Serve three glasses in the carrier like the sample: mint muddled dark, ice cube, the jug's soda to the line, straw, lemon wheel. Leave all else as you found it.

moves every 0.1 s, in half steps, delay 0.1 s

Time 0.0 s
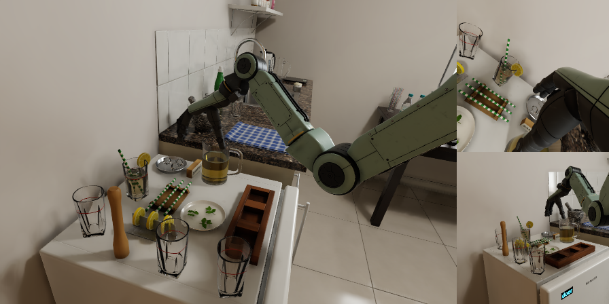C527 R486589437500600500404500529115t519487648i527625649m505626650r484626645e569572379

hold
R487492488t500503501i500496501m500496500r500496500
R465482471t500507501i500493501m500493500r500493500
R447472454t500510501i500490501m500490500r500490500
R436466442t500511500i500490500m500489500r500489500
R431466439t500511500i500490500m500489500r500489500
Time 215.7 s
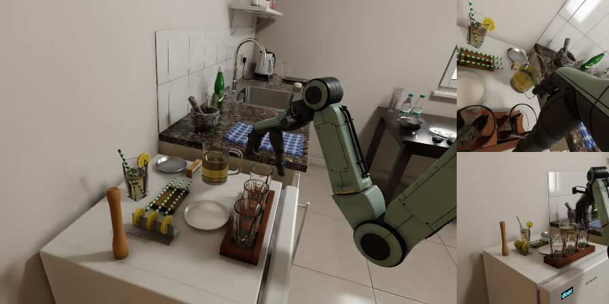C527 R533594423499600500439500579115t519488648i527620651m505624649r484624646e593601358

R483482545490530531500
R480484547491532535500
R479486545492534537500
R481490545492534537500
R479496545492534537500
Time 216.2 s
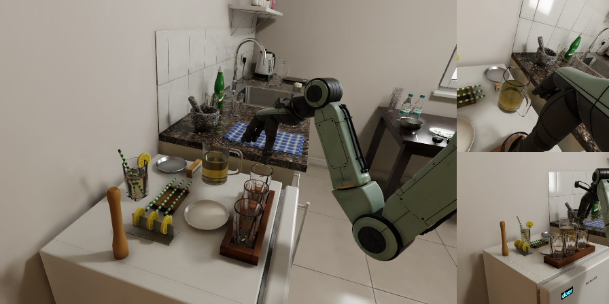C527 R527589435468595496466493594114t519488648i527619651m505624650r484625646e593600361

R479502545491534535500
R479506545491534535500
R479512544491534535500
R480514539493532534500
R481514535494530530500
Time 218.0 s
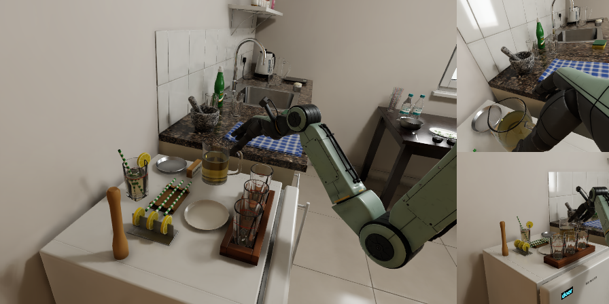C527 R512596453430571507510500600114t519488648i527619651m505624650r484625646e596601357

R458542505
R458542503
R464536502
R470530503
R474524504
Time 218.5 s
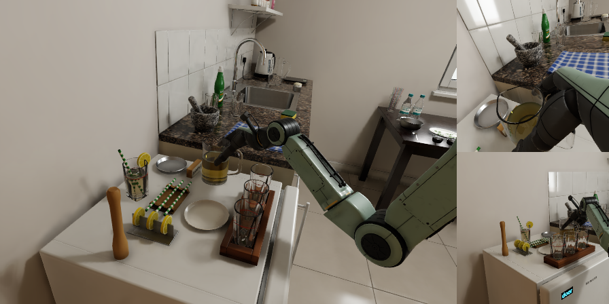C527 R501607454430571507510500600114t519488648i527619651m505624650r484625646e593601358

R480520502
R488512501
R496506499500498500500i500506498
Ri500506498
R500502498i500506498
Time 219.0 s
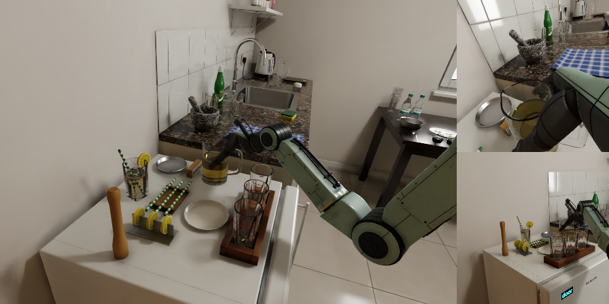C527 R497610455429571506509500600115t519488648i527622650m505624650r484625646e591600358

Rt500506501i500503499m500498500r500499500
Rt500509501i500501500m500494500r500495500
Rt500512501m500491500r500492500
Rt500511500i500499500m500489500r500490500
Rt500511500i501500500m500489500r500489500
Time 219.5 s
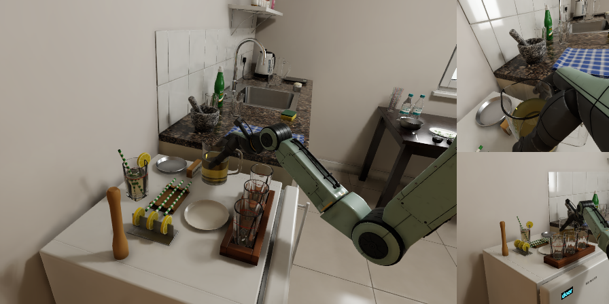C527 R497611454429571506509500600103t519499649i527624649m505617650r484619646e591600358

Rt500499500i501500500m500489500r500489500
Ri500501500m500495500r500489500
Rt500517500i499491502m500497500r500501500
Rt501533499i499484504m500495500
Rt502543496i499479504m500492500
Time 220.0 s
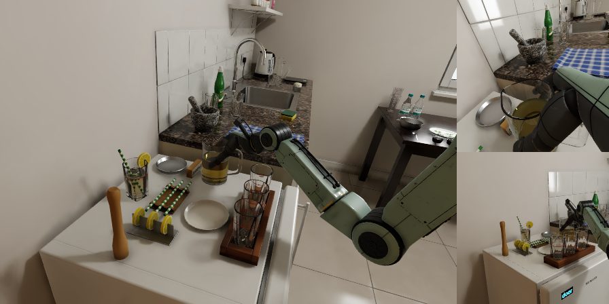C527 R497611454429571506509500600094t520501649i527619651m505610650r484608646e591600358

R500498500t502539496m501489499
hold
Ri500486502
hold
hold
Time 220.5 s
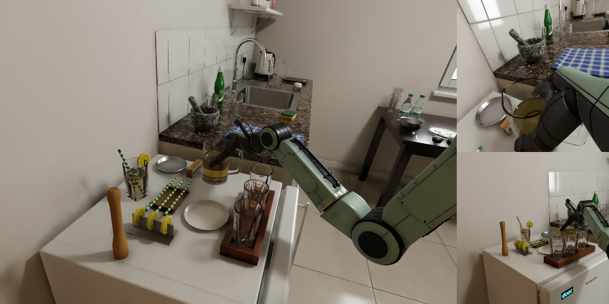C527 R498611455429571506509501600090t519504649i527616651m505612649r484611646e591600359

Rm500487500
hold
hold
hold
hold
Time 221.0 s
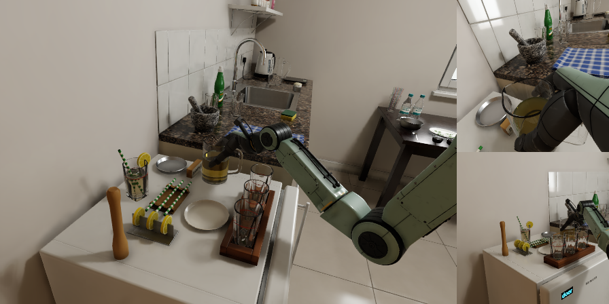C527 R497611455429571506509501600090t519505649i527616651m505612649r484611646e591600359

hold
R500496498
R500490498
R500482500
R500474500
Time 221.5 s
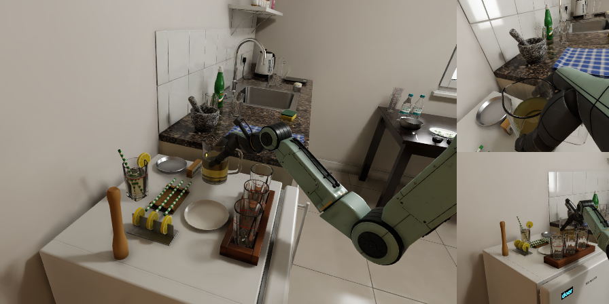C527 R497610454430571506509501600090t518505649i527615651m505612650r484611646e591600359

R502474500
R504480499
hold
hold
Rt506536496
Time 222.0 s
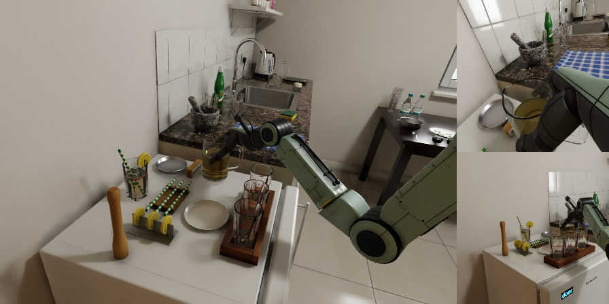C527 R497607454429571506509501600090t517505649i527615651m505612650r484611646e591600359

hold
R504492499
hold
R504492499
hold
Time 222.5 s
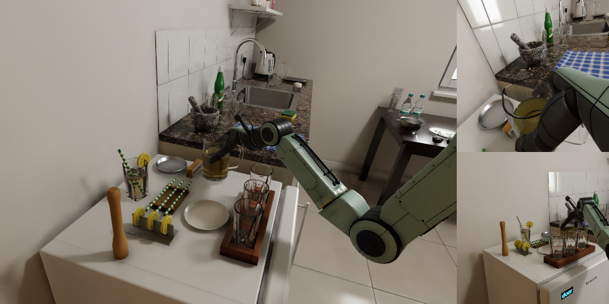C527 R497607454429571506509501600090t518505649i527615651m505612650r484611646e591600359

hold
hold
hold
hold
R502496500e502492498
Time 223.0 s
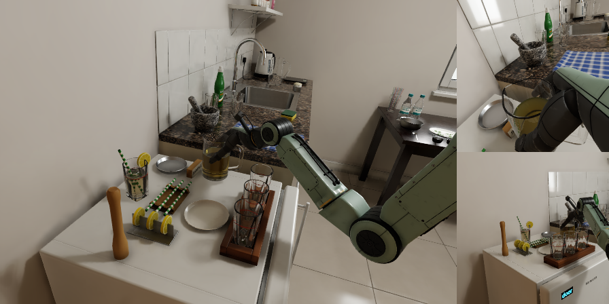C527 R497607454429571506509500600090t518505649i527615651m505612650r484611646e591600359

Re503484495
Re505480495
R503496497e505478493
Re505476493
Re505472493
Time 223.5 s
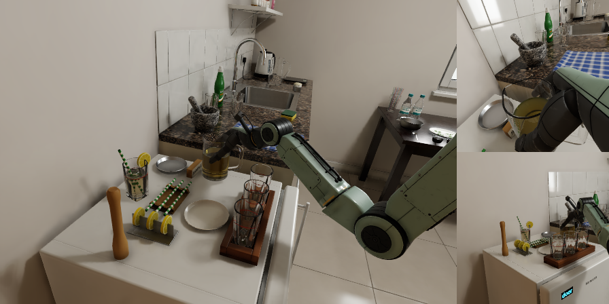C527 R497607455429570506509500600090t518505649i527615651m505612650r484611646e592596358

Re507468492
Rt506537496i500488502e505464493
Re505462493
Re505462493
Re505462495
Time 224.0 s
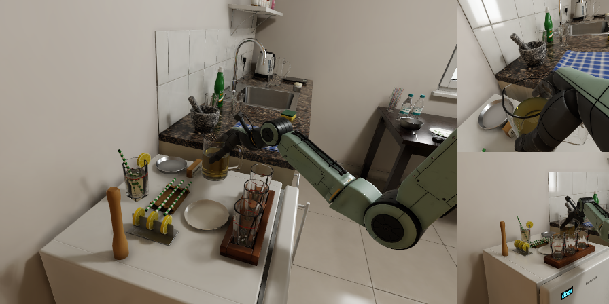C527 R497607455429570506509500600090t519505649i527615651m505612650r484611646e593587356

Re503462495
Re503462495
Re503462495
Re502460498
Re502460498
